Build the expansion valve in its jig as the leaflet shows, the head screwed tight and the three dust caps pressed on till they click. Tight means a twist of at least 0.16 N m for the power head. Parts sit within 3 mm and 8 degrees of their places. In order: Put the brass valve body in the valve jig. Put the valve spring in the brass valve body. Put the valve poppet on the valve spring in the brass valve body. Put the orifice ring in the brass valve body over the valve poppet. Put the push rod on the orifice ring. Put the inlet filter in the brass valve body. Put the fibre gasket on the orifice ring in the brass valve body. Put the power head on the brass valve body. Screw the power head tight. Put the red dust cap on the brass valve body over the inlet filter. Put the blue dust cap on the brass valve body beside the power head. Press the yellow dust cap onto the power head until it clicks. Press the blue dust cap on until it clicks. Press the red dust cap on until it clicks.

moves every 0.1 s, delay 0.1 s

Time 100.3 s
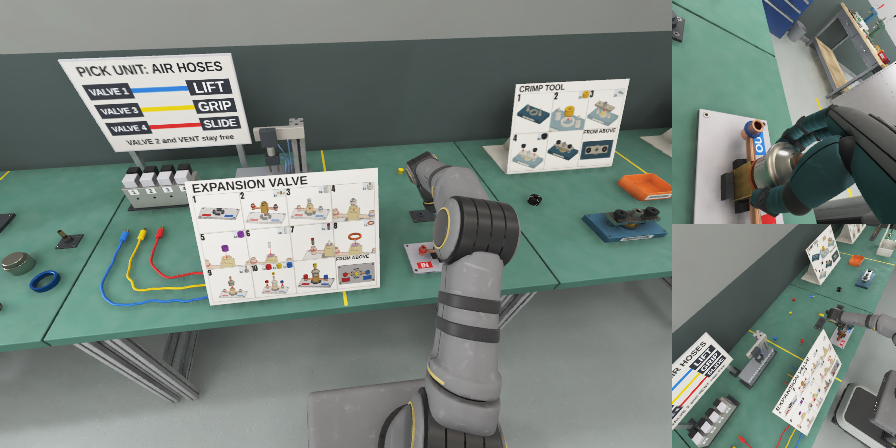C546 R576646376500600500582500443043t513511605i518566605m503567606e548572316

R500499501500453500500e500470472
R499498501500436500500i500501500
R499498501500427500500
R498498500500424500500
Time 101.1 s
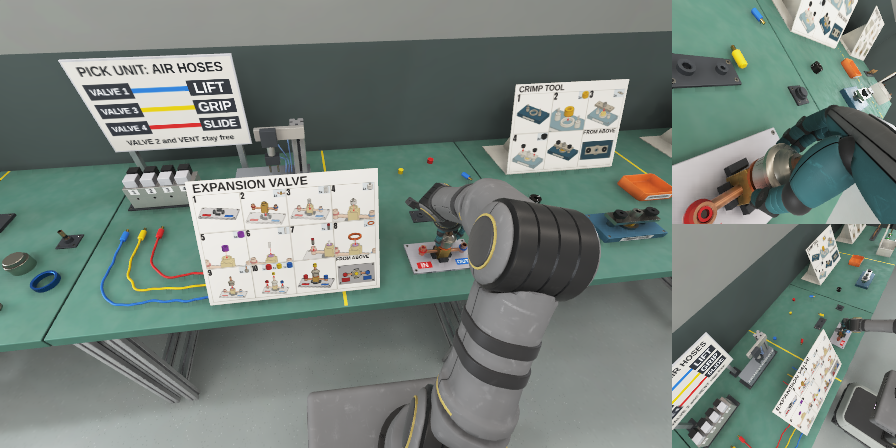C546 R575646377500600499573501568044t513511605i518567605m503567606e550554294

R499500499501439500500
R500500501501444500500
R501499501501445500500
R501496502502442501500
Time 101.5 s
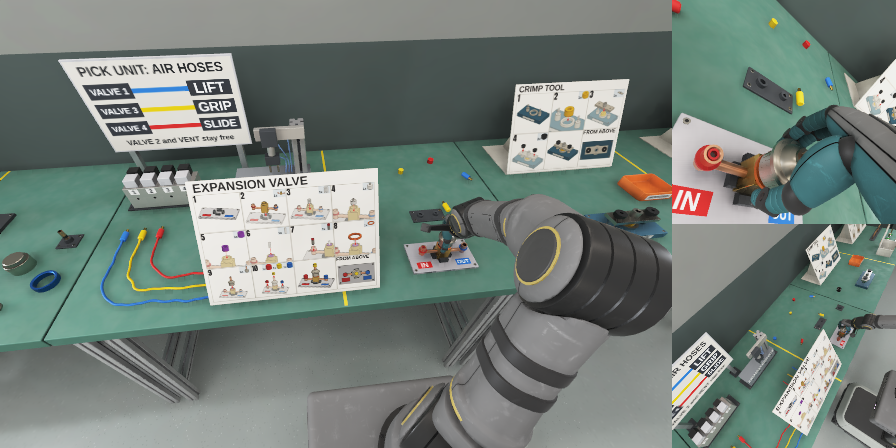C546 R574648376501600497518503598043t513511605i518567605m503567606e564556287

R502493502503438502500
R503491502503432503500
R504491501502428503500
R504494500501425502500
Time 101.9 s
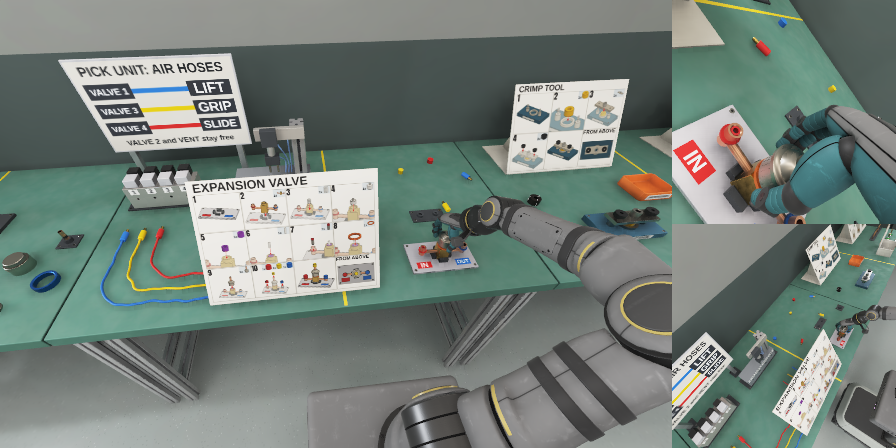C546 R574646377502600499451502587043t513511605i518567605m503567606e591575281

R504498498500423502500
R503500498500422502500e502558555
R502501497499422502500
R501502497498422502500
